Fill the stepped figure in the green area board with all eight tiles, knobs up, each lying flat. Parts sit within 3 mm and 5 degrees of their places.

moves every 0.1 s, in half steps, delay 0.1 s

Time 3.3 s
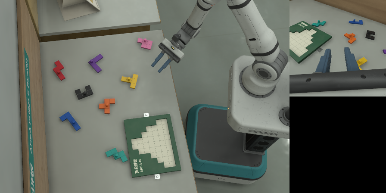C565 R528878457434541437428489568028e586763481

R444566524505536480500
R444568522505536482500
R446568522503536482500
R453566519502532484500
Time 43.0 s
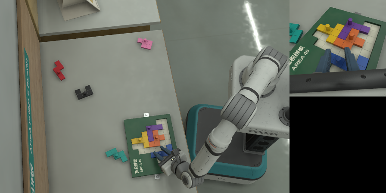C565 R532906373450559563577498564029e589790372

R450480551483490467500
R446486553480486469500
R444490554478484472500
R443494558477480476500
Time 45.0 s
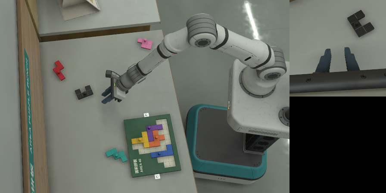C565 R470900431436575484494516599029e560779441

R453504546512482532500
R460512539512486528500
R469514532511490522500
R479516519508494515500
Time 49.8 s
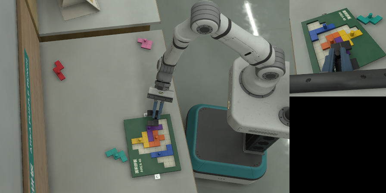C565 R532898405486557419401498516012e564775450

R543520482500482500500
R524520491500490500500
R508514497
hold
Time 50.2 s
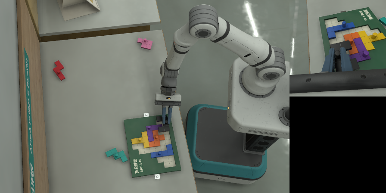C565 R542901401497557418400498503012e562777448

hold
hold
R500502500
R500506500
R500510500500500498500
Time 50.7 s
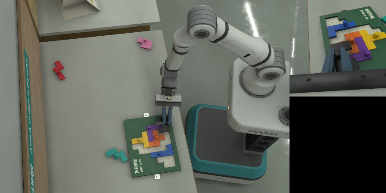C565 R542902401497557418400498502012e562778448

R500512502
R500512502
R500512500
R500512500
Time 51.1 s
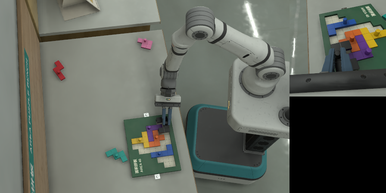C565 R542904401498557418400499502012e560780448

R500512500
R500512500
R500512500
R500512500
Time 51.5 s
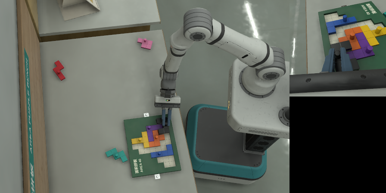C565 R542907401498557418400499503012e559782448

R500512500
R502510500
R502510500
hold
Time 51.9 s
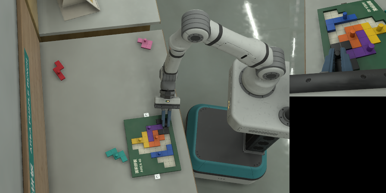C565 R542909401498557418400499502012e557784448

hold
hold
R500502500500500500517
hold
hold
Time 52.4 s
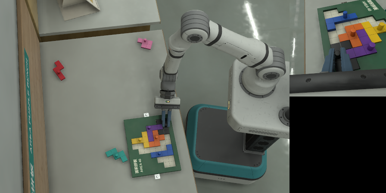C565 R542910401498557418400499502012e557785449

hold
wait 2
R500498500
hold
hold
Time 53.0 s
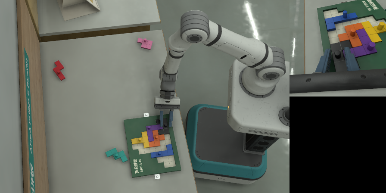C565 R542910401498557418400499502029e557785448

hold
R496484501500502500500
R485468508500504500500
R458456524500514500500
R431458541500524500500
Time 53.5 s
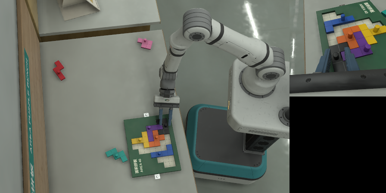C565 R540906402496557418400499505029e559782449

R407468553500532500500
R396480560500536500500
R390488563500538500500
R390494563500540502500
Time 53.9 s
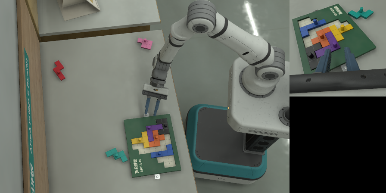C565 R521900413478557421404500527029e562778454

R392498563500540502500
R392500563500540500500
R390500565500540500500
R390500565500540500500
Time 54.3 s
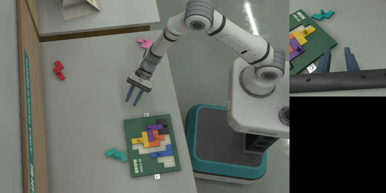C565 R499900426457556429414500552029e561781459

R391502565500540502500
R391500565500538502500
R391500565500538500500
R391500565500540500500
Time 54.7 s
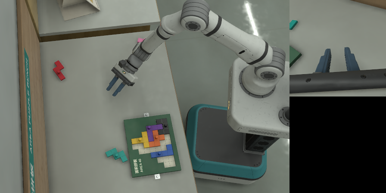C565 R477899439440556443431500572029e558786462

R391502565502540500500
R391502565502540502500
R391500565502540502500
R392500563500540500500
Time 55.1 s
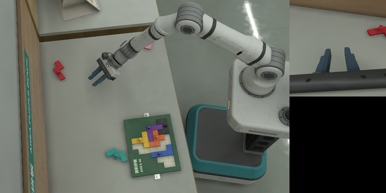C565 R455900452426555461453500588029e554793462

R394502561500538500500
R398506560500538500500
R412512552502532500500
R429518540502526500500
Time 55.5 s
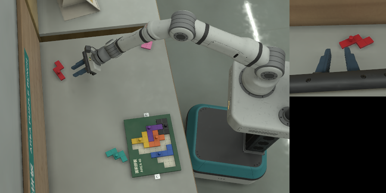C565 R434900465419555481478501597029e550804462

R454524526502518502500
R476524515
R491516505500504500500
hold
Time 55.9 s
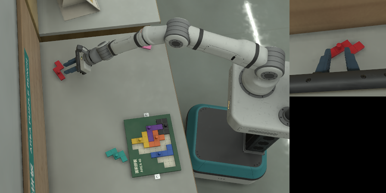C565 R426904469417555490487500599029e546814461

hold
hold
hold
R486508500
R472516500
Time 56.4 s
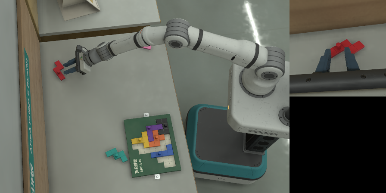C565 R425905469417555490488500599029e546815461

R462526498
R462524496502500502492
R470518496
R480512497
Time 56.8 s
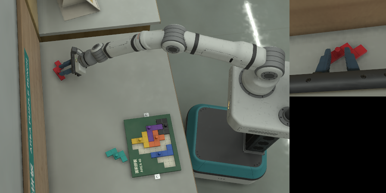C565 R419909469417555490488500599029e544826461

R488504498
R496502499
hold
R502500500500500500487
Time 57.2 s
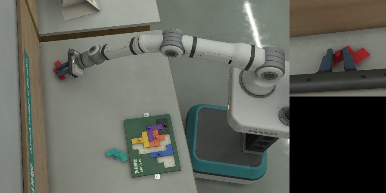C565 R416911469417555490488499599021e544831460

hold
R500498500
hold
hold
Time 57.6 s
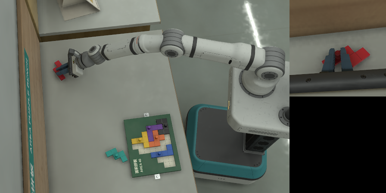C565 R416911469417555490488499599012e544831460

hold
R503484496
R509466491500498500500
R526450475500492500500
R547452458500486500500
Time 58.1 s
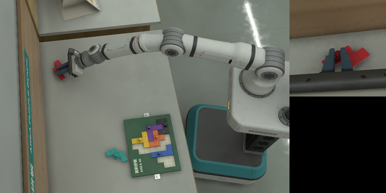C565 R416908468417555490488499599012e544828460

R567458439500480500500
R582468425500476500500
R591478418500474500500
R591486416500472498500
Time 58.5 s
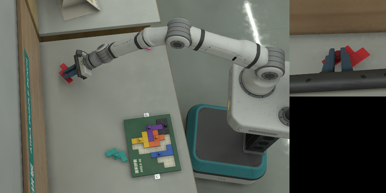C565 R428899457418554480476499597012e547808458

R591492414500472498500
R591496414500472500500
R593500415498472500500
R593500415498470498500
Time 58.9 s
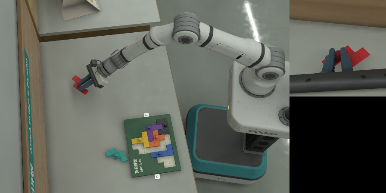C565 R447897440423554466459499591012e552795453

R593500415500470498500
R593500415500470500500
R593502415500472500500
R591502414498472500500
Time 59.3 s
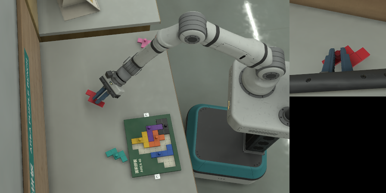C565 R465897423432555452442499581012e556787448

R591500414498472498500
R593500415500472498500
R593500415500470500500
R593502415500472500500
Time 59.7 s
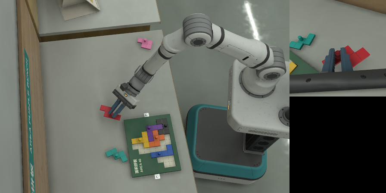C565 R484897407442555440428499569012e559781442

R591500416498472500500
R591500416498472500500
R591502418500472500500
R587504420500474500500
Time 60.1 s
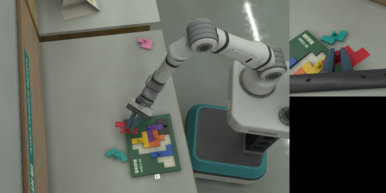C565 R502897390454555430416499554012e562778434

R577508430500476498500
R562516446500480498500
R539520467500488500500
R521522481500494500500
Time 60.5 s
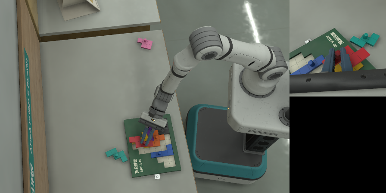C565 R518899376467555423408499539012e563778426

R507514493
hold
hold
R500498500
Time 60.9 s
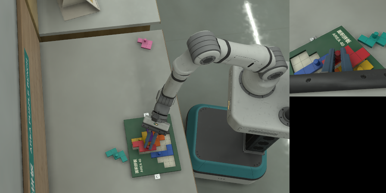C565 R521902373469555423407499537012e562780424

hold
R500502498
R500506498
R500510498
R498512498500500498500
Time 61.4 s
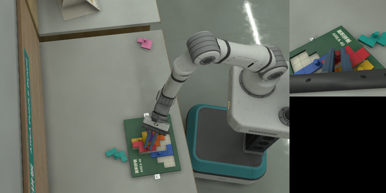C565 R521903373469555423407499537012e562780424

R498512498
R500512498
R500512500
R500512500
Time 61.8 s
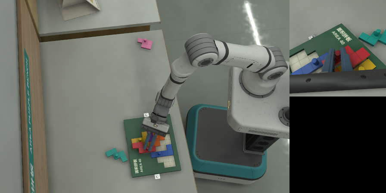C565 R520905372469556423407500537012e561782423

R500512500
R500512500
R500512500
R500512500
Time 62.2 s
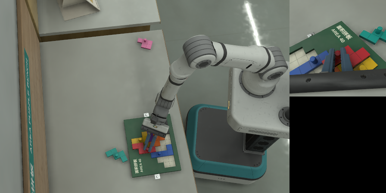C565 R520908372469556423407500537012e559785423

R500512500
R500514500
R498500500500500500500
R500492500500500500500
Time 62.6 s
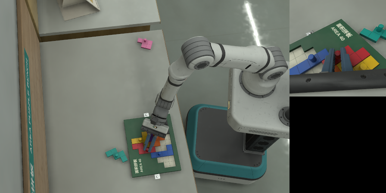C565 R520910373469555422407500537012e558787423

hold
hold
hold
hold
R500498500502500500500
